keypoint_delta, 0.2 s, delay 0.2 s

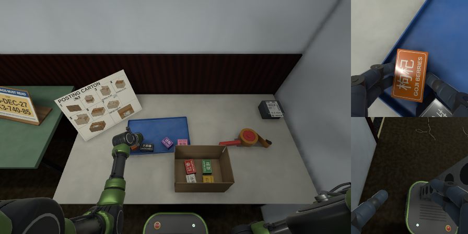R 285 844 -141, -2 81 -59, -97 -15 -18, 67, tips 0 -43 145, 12 41 146, -12 41 147. L -256 927 446, -30 93 21, 82 13 56, 43, tips 0 31 146, 12 -29 147, -12 -29 147. Base. Head 0 55. Camera 959, 0 82 57, 100 0 0

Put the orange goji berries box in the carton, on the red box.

R500500500504501501496499500t500500500i500500500m500500500 L500492501486498490513502509t500489497i500507498m500507498 B500500500 E500500
